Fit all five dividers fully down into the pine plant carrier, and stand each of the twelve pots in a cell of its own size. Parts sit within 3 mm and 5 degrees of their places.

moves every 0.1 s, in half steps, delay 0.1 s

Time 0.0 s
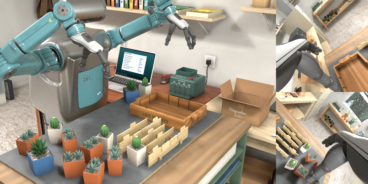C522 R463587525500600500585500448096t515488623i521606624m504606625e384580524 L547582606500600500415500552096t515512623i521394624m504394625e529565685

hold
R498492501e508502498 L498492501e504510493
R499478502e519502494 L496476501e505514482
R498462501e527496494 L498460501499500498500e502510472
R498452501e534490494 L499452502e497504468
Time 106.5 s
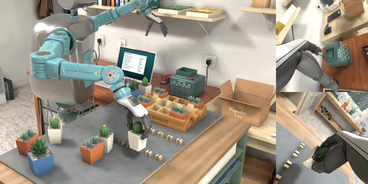C522 R503633513500600500579500438045t515516624i521576626m504577625e413587547 L531605768500600500401500513096t515512623i521394624m504394625e453584813

R532414586501464502500
R539432601500458500500
R539444609502456499500
R541458615502454499500
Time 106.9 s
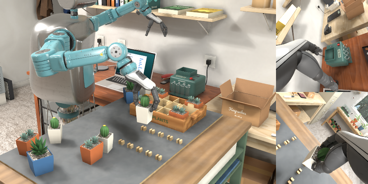C522 R511618533500600500593500463045t516516624i521576626m504577625e417585547 L531605768500600500401500513096t515512623i521394624m504394625e454584813

R541468617502452499500
R542478621500450500500e548490507
R543484623500450500500
R545492622502450499500
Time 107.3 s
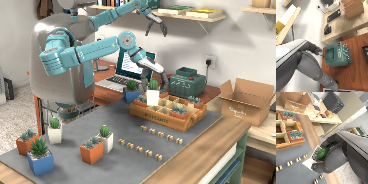C522 R520612559500600500600500498045t516516624i521576626m504577625e427584548 L531605768500600500401500513096t515512623i521394624m504394625e453584813

R544500620502450501500
R542504621502450499500
R542508621502452499500e569500528
R542514621500452500500e577500535
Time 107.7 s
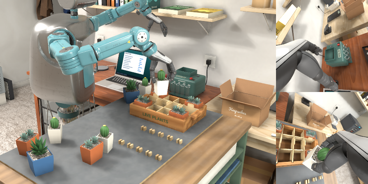C522 R529613584500600500594500534045t516516624i521576626m504577625e441584553 L531605768500600500401500513096t515512623i521394624m504394625e453584813

R542520621500452500500e577504542
R542526619502452499500e577512548
R540530613502454499500e577514554
R536534600500458500500e569518557
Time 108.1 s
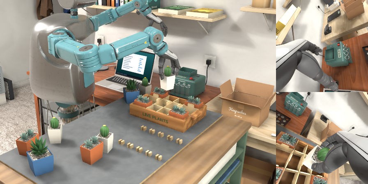C522 R538619609499600500576500564045t516516624i521576626m504577625e458586563 L531605768500600500401500513096t515512623i521394624m504394625e453584813

R531534585500466500500e557514552
R521528563502476499500
R512522540501484498500
R506510521499492498500
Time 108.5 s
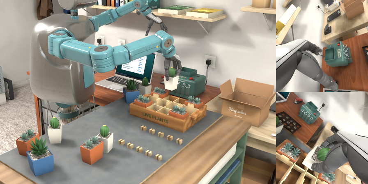C522 R543625623499600500562500578045t516516624i521576626m504577625e467589572 L531605768500600500401500513096t515512623i521394624m504394625e454585813

R502504506500498500500
hold
hold
hold
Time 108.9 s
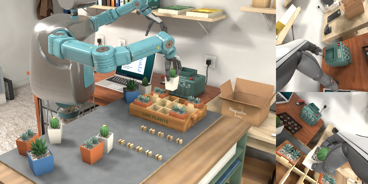C522 R543625624499600500561500579045t516516624i521576626m504577625e468589572 L531605768500600500401500513096t515512623i521394624m504394625e454585813

R500522500
R501544502
R500556500
R500554500502500499500
